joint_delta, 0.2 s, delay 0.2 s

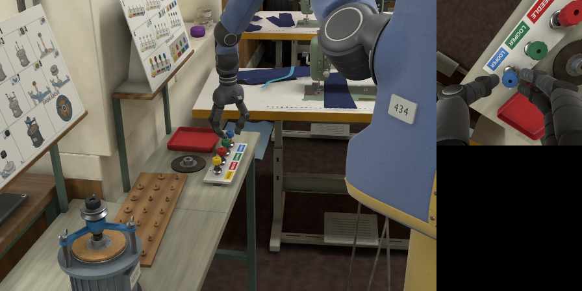R joints 47 132 -117 104 -26 14 78, -113 -903 81, -1 0 -100, 97 -26 -1, 34, tips 0 -29 177, 15 27 178, -15 27 178. Torso joints 746. Base. Camera 1062 538 936, -55 -71 -44, -78 63 -4

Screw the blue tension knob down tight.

R402467494502610515074499t500500500i500499500m500500500 B500500500
